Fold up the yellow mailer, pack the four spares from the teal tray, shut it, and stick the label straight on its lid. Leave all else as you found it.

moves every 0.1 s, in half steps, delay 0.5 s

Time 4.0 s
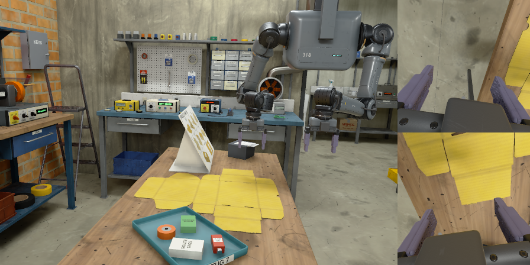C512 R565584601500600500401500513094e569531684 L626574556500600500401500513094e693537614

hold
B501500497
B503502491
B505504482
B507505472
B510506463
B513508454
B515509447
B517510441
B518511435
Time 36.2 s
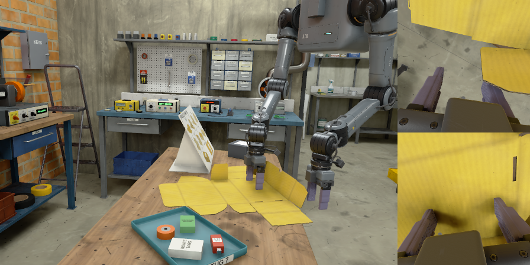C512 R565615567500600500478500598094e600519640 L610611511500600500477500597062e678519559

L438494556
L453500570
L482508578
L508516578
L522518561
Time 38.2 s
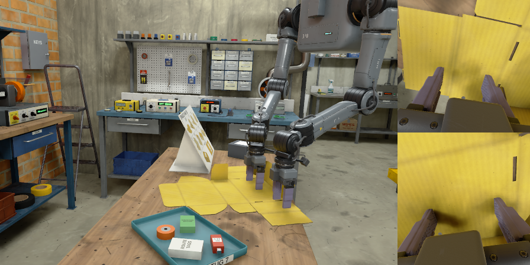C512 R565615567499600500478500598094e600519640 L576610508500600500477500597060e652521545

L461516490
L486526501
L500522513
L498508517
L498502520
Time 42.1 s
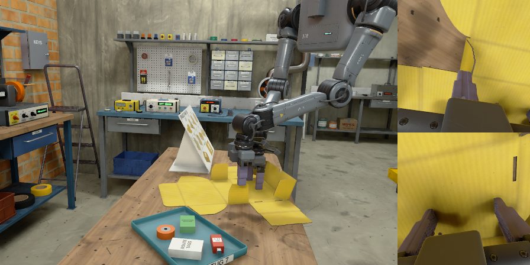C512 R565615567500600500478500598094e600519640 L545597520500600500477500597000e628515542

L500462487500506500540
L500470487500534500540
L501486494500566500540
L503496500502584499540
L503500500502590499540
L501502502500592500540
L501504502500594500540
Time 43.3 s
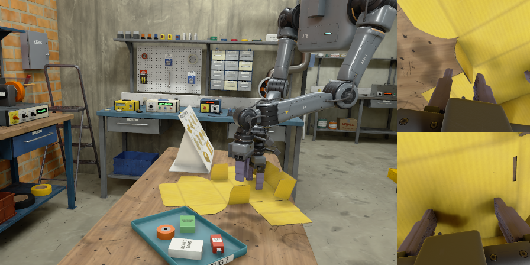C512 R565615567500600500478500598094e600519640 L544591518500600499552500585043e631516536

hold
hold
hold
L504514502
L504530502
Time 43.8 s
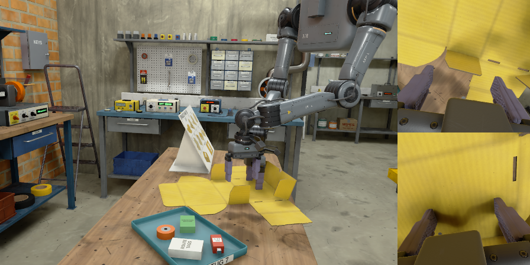C512 R565615567500600500478500598094e600518640 L544591518500600500596500527094e630515532

L502548503
L502560503500502500500
L502552503
L505532503
L515508506502500499500
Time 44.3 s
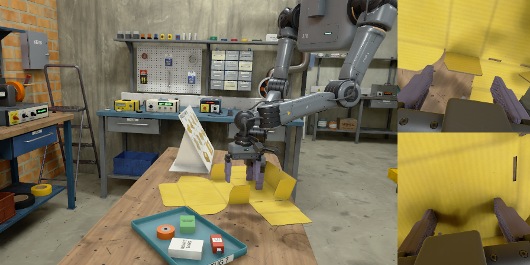C512 R565615567500600500478500598094e600518640 L544593517500600500597500523094e630515531

L526488507502500496500
L533470510502500493500
L540464512503500488500
L548466513503500485500
L555474515505500483500
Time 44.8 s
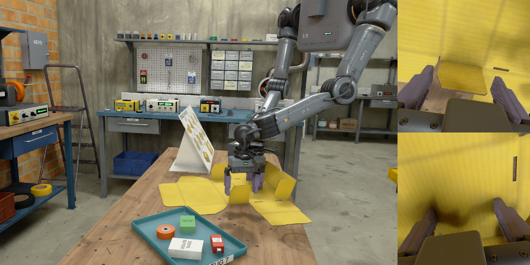C512 R565615567500600500478500598094e600518640 L545605518500600500597500522094e626512529

L564482516504500482500
L569488517504500482500
L573500519503500485500
L570510519503500488500
L565520518501500492500
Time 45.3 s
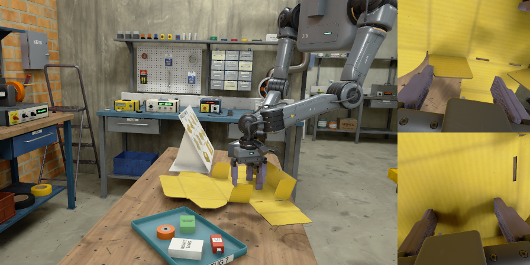C512 R565615567500600500478500598094e600518640 L552595520506600502597493522094e633516532

L559528517502500496500
L552534515502500499500
L544536514502500499500
L535540513500500497500
L525544513500500497500
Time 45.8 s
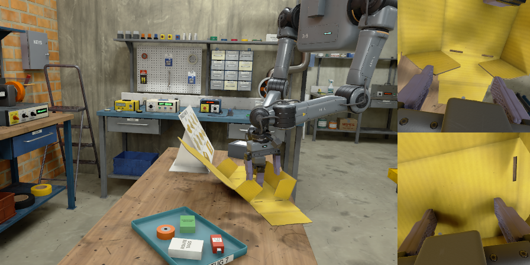C512 R565615567500600500478500598094e600518640 L565590522512599503597487523094e643520539

L514542517502500499500
L504542522502500499500
L498544524502502499500
L500548523503502498471
L509548518
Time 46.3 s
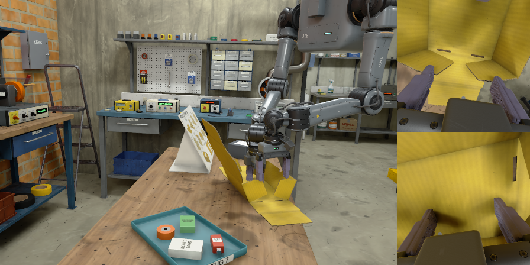C512 R565615567500600500478500598094e600518640 L573592524504600500597496522091e656521540

hold
hold
hold
hold
hold
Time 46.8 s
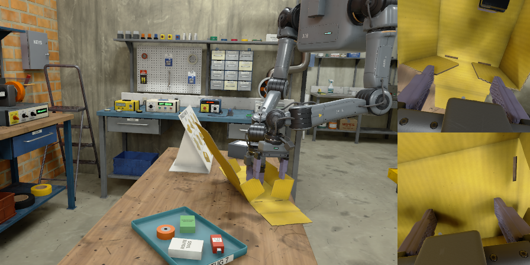C512 R565615567500600500478500598094e600518641 L570593527493600498597507522092e661521536

hold
hold
hold
L522528503504498476500
L532526505507498464500
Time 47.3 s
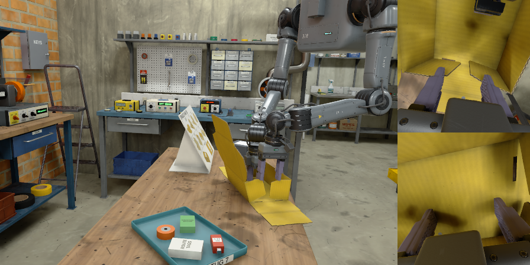C512 R565615567500600500478500598094e600519640 L571594528495600499597505522060e661521536

L526532505509500460500
L515538503509500463473
L508536504
L502534503503498490500
hold
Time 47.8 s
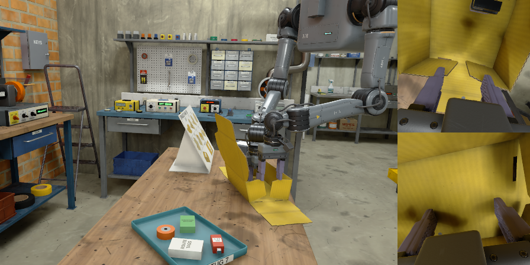C512 R565615567500600500478500598094e600519640 L573594528503600501597497522060e658521538

hold
hold
hold
hold
R503510508
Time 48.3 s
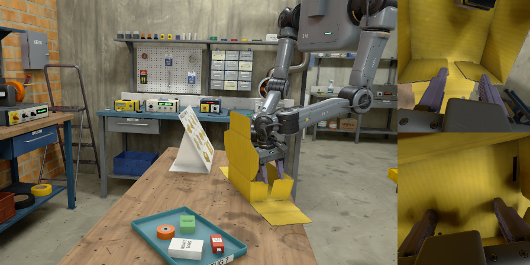C512 R565615567500600500478500598094e600518640 L574596528523597505595477522040e647520542

R499494498
R493468488
R491442479
R496424488
R498416501500498500460
R498424520500498500460
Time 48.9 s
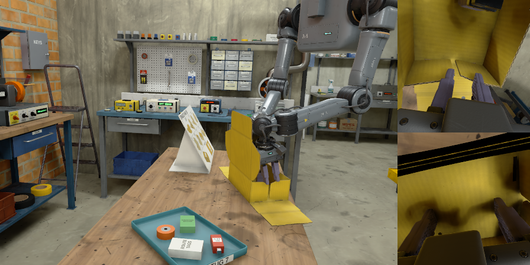C512 R565615567500600500478500598094e600519640 L574597528522597504595477522031e646520541

R492442539502500499460
R482474575502502499460
R476502605500500500468
R472516623
R471516622
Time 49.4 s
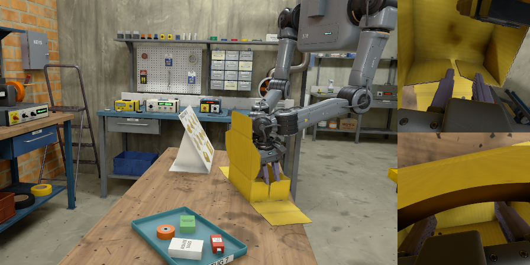C512 R563598564500600500478500597094e602519643 L574597528522597504595478522031e646520541

R470516620
R471516622
R471516622
R471516619
R471514619
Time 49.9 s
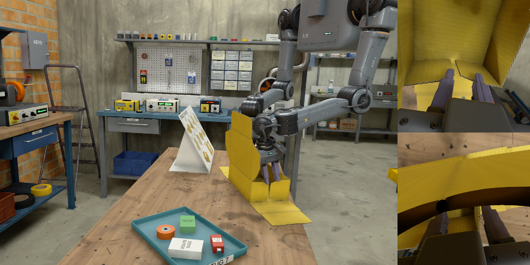C512 R558592586500600499477500597054e611522657 L574597528522597504595478522031e646520541

R473518615e509498518
R479536587e490498523
R486552554
R496556521
R501548507
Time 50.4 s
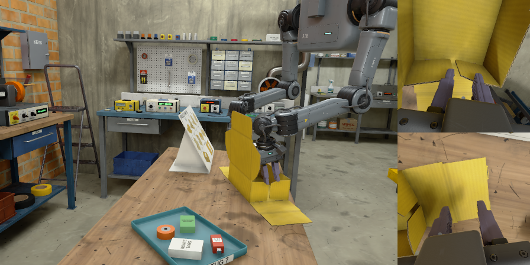C512 R549596618500600499477501597043e621521668 L574597528522597504595478522031e646520541

R503526500
hold
R503502500
hold
R502502503
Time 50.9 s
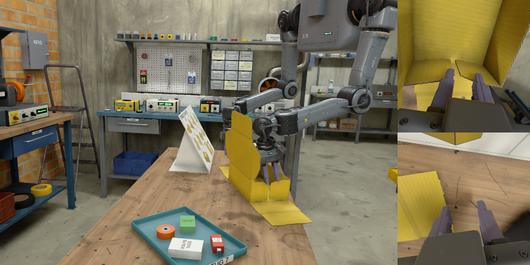C512 R544606638500600500477500597043e620520673 L574597528522597504595478522031e646520541

R504512502
R504524502
R504528499
R503526498
R507514487
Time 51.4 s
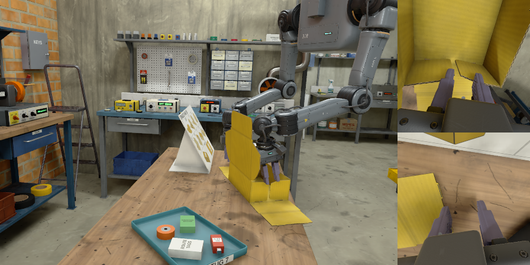C512 R544609637500600500477500597043e618520674 L574597528522597504595478522031e646520541

R509502475
R508494478
R508486481
R508476481
R508466478
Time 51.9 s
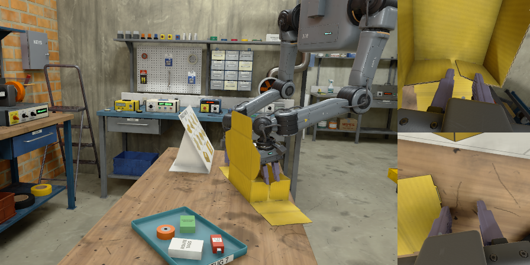C512 R545615637500600500477500597043e616520675 L574597528522597504595478522031e646520541

R510462474496500498500
R509464470
R511468466
R512472463
R512476457
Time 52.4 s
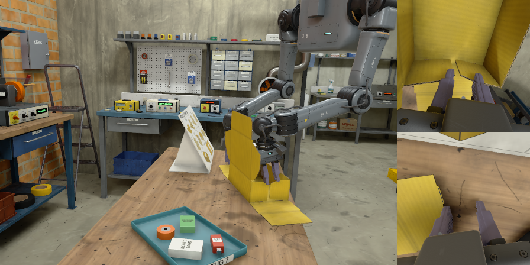C512 R545612635499600502478498598040e616520674 L574597528522597504595477523031e646520540

R515478450
R517486444
R517496441
R519508440
R517516446
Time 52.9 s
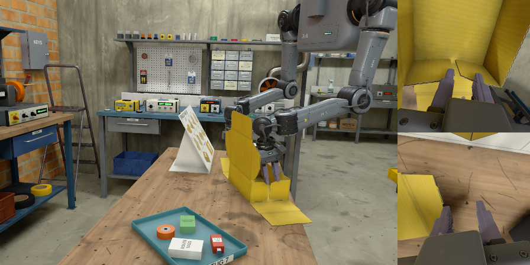C512 R546602631500600501478499598040e620520672 L574597528522597504595478523031e646520540

R509518460
R503528472
R493542495
R487552515
R482556529
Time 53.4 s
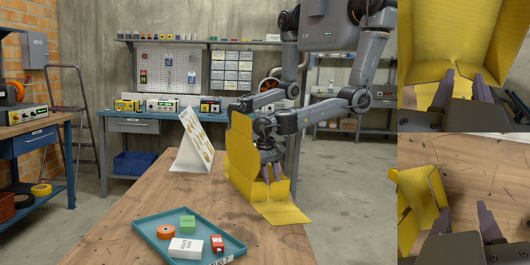C512 R549598617501600500478500598043e620521668 L574597528522597504595478522031e646520541

R483554531
R493540513
R502520493
R506492488
R505472491498500501500
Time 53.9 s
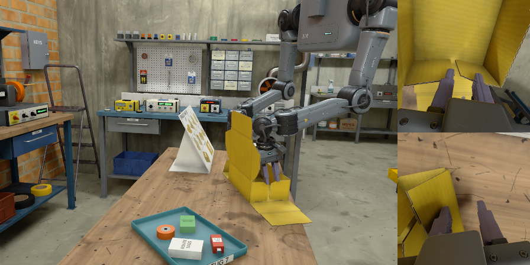C512 R548607612500600500478500598043e613521667 L574597528522597504595478522031e646520541

R504464489489500506500
R505462483477500513500e541498524 L512522506
R507456474468502515500e554496521
R510452464463504514500
R514452453460504514500
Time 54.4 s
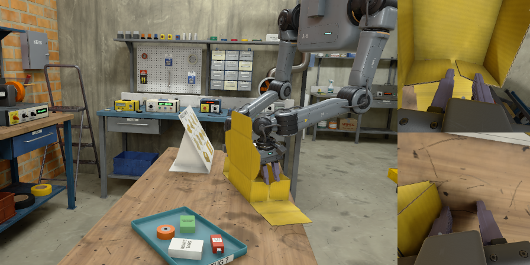C512 R546615616500600500478500598042e610521666 L574597528522597504595478522031e646520541

R517456444461504515500
R518468442463506514500
R518476448466508511500
R515472455469508509500
R513466462476506508500
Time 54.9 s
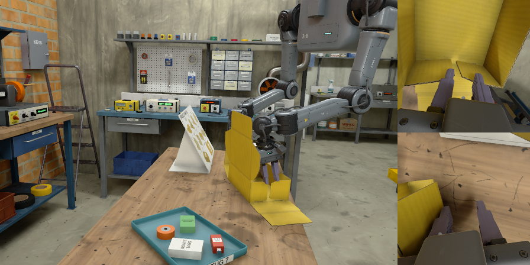C512 R547603612490598480479517596041e621520670 L573597529522598504595478522030e646520541

R514476456487504505500
R515494445
R515514445497500500500
R517528446500498500500
R511536456514498502500
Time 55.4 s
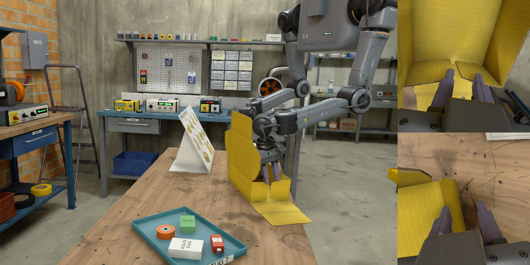C512 R550595599478586453480543588042e634518669 L574597528522597505595477522031e646520541

R501534472528498506500
R501546489539500508500
R506560501546502507500
R506576508551502506500
R503580510552502508487
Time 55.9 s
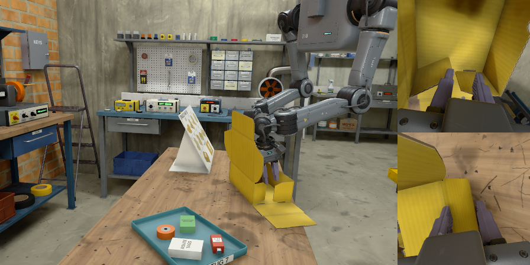C512 R553595586473581448481549585041e636519664 L573597528521598504595478523032e646520540

R483536511541502511500
R484528525535502509476
R494518522521502504500
R499506508
hold
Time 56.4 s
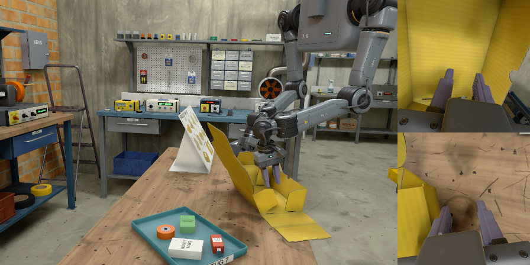C512 R552601582469590469478525594043e626521659 L575600529523597505595476522033e646520540

R500504500
R502512503
R505518503
R507522505
R505522506500500500495
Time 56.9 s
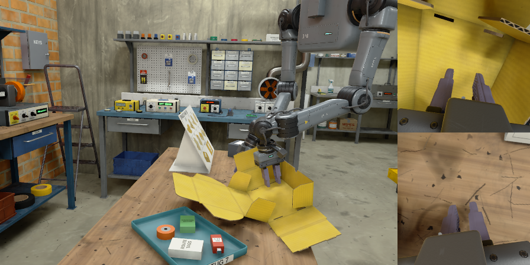C512 R549609585462593496479495598020e615521653 L575599529523597505595476522033e646520540

R504514505
hold
hold
hold
hold
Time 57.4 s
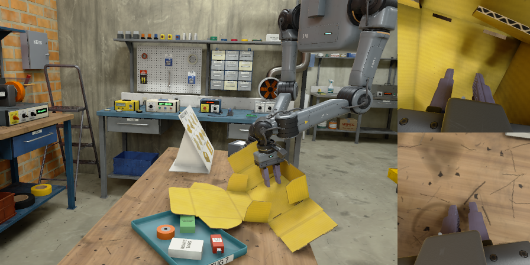C512 R550613586462593496479495598019e615521652 L575599529523597505595476522033e646520540

hold
hold
R502510506
R505514509
R507522512
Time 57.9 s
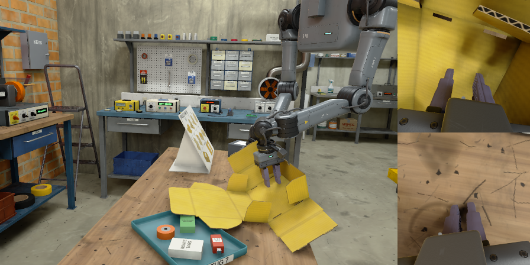C512 R550614586462593496479495598014e615521652 L575599529523597505595476522033e646520540

R510528515
R511534517
R513538520
hold
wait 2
R516542520
